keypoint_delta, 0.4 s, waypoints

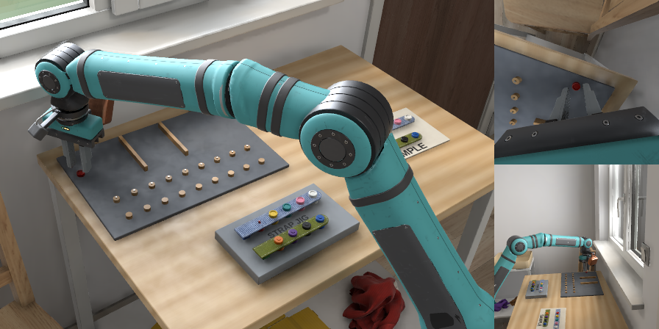R -309 883 1044, 0 100 0, -93 0 37, 25. Base. Camera 923, 3 64 77, 100 -4 0

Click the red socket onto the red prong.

R500516500 B500500500
